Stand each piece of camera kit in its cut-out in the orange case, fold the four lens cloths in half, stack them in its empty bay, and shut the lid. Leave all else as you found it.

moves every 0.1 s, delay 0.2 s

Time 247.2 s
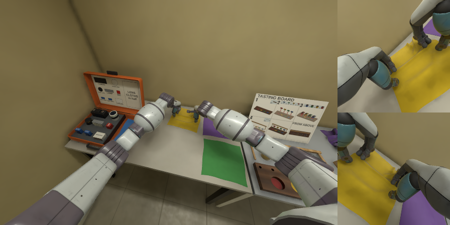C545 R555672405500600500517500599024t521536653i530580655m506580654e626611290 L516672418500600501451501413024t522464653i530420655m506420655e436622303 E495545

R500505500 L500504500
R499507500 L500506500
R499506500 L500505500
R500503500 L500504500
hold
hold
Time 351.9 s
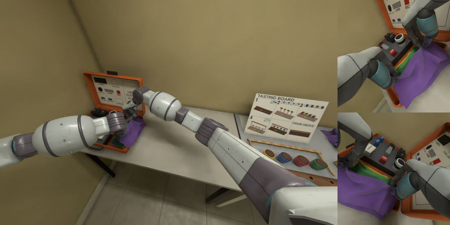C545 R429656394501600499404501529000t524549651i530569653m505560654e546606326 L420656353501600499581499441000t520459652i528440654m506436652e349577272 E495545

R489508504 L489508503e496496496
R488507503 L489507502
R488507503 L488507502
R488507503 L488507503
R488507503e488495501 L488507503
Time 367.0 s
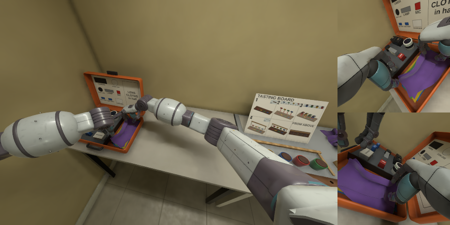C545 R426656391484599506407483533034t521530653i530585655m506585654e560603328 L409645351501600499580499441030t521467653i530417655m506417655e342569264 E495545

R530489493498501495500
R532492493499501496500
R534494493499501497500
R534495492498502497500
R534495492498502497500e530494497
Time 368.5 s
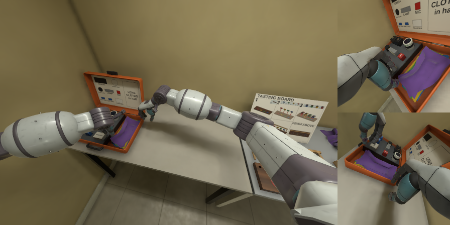C545 R462645382499600500408499538034t521530653i530585655m506585654e590596325 L409645351501600499580499441030t521467653i530417655m506417655e342569264 E495545

R503500499 L499493503500502500500t500499500i500501500m500501500
R506501497500501499500 L498484506500504500500
R509503494 L497473510500507500500
R511504491500501500500 L497466512500509500500
R514505490500501500500 L496459515500511500500
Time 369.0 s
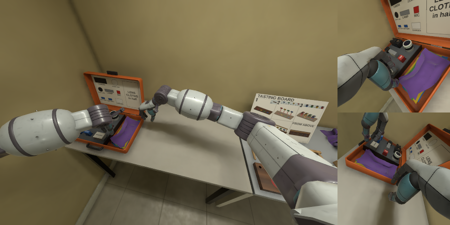C545 R464645381500600500408500539034t521530653i530585655m506585654e592596325 L409639353500600499577499436028t521466653i530418655m506418655e341566263 E495545

R516505489499502500500 L496456516500511500500e494479496
R517505489499502500500 L495454518501511500500e495478497
R517505490 L495455520501511500500e496481498
R516505489500501500500 L495459523500512500500e498485501
R516506489500502500500 L495462527500513500500e500487504
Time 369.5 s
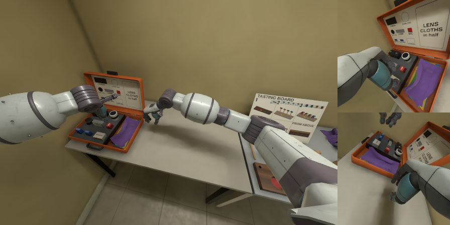C545 R472648376500600500409500541034t521530653i530585655m506585654e600598320 L406618362500600500563500423028t521466653i530418655m506418655e338557262 E495545

R516505489500502500500 L494467530499514500500e501488506
R517505490500502500500 L494469533499514500500
R516505489 L495470536500515499500
R516506489499501500500 L495471538500515499500
R515504491500501500500 L494470539500515500500
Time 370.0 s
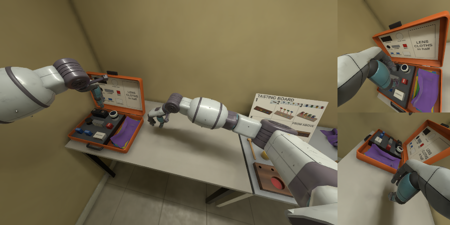C545 R481651370500600500410500544034t521530653i530585655m506585654e609599315 L404599379500600498540498408028t521466653i530418655m506418655e340551266 E495545

R513503492500502500500 L493470539500514500500
R510504493 L494470539500514499500e509489519
R507503495 L494470538500514499500
R504501498 L494471537500515500500
L495474536500515500500
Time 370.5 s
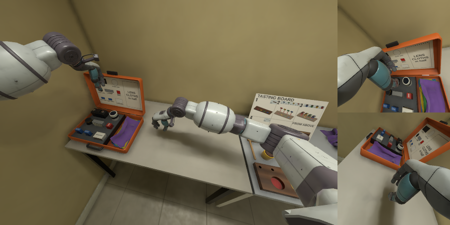C545 R486652366500600500411500546034t521530653i530585655m506585654e615599310 L401585397500600497518497402028t521466653i530418655m506418655e344547275 E495545

R500500500 L496479537500514500500
R500500500 L497482540500512500500
L499489544500510500500e524493533
L501495547500509500500e529494536
L503499549500509500500e533496538
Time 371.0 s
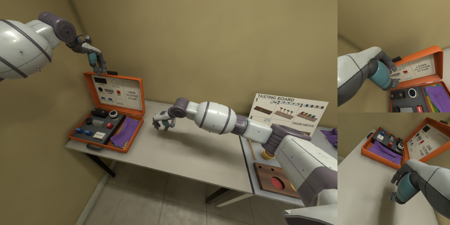C545 R487652366500600500411500546034t521530653i530585655m506585654e616599310 L399574419500600495493495400028t521466653i530418655m506418655e354543290 E495545

L503501549500509500500e537497538
L503506544500508501500e537498535
L502507536501507501500e533499529
L501511522501504501500e520502516
L499514508
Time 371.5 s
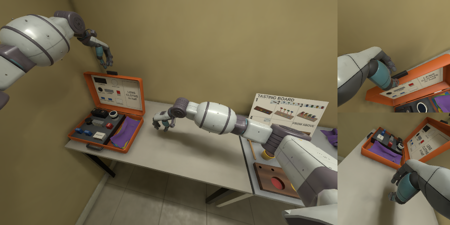C545 R487652366500600500411500546034t521530653i530585655m506585654e615599310 L400576440499600494480494402028t521466653i530418655m506418655e372542308 E495545

L499512500
L498505499
L499502499
hold
hold
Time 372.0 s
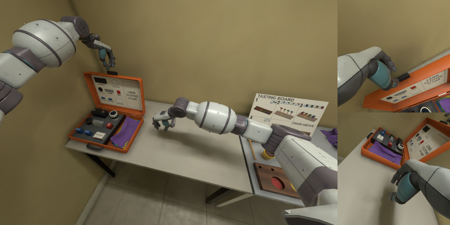C545 R487652366500600500411500546034t521530653i530585655m506585654e616599310 L400580442499600495479495402028t521466653i530418655m506418655e374543310 E495545

hold
L500500500
Le502505501
Le504513503
Le507520504
Le509523505
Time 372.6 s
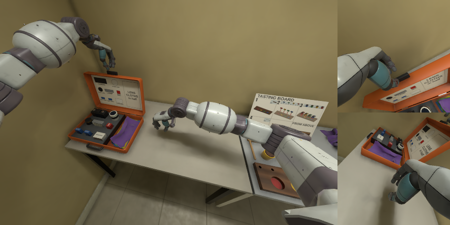C545 R487653366500600500411500546034t521530653i530585655m506585654e616599310 L400580442499600495479495402028t521466653i530418655m506418655e374546310 E495545

Le510522505
L501501500e511522506
Le513522506
Le514521507
Le515519507
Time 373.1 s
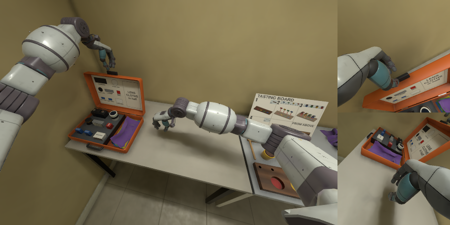C545 R487653366500600500411500546034t521530653i530585655m506585654e616599310 L400581442499600495479495402028t521466653i530418655m506418655e379557313 E495545

Le517520508
Le518518508
Le520516508
Le521516508
L501501500e522515508
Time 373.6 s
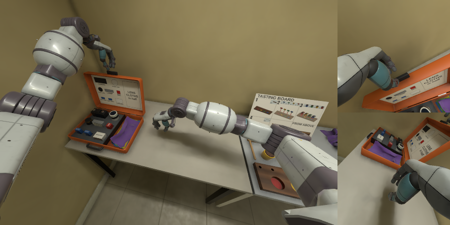C545 R487652366500600500411500546034t521530653i530585655m506585654e616599310 L400580442499600495479495402028t521466653i530418655m506418655e388567316 E495545

L501501500e522514509
L501501500e521512508
Le514507506
L500500500499501501500
L500499500
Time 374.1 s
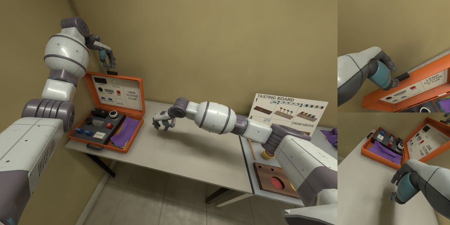C545 R487653366500600500411500546034t521530653i530585655m506585654e615599310 L400581442499600495479495402028t521466653i530418655m506418655e397574319 E495545

hold
hold
hold
L500501500
L500502500
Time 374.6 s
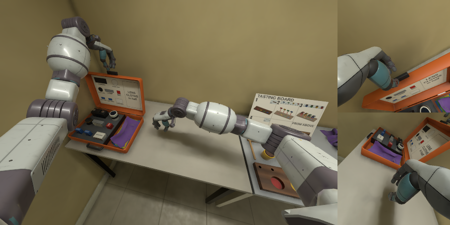C545 R487653366500600500411500546034t521530653i530585655m506585654e616599310 L400581442499600494478494403028t521466653i530418655m506418655e398573320 E495545

L500504499
L500505499
L499506499
L499506499
L500506499
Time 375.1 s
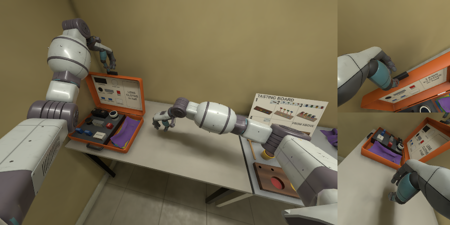C545 R487653366500600500411500546034t521530653i530585655m506585654e616599310 L400583442498600494478494403028t521466653i530418655m506418655e398575319 E495545

L500506499
L500506499
L500506499
L500506499
L499506499
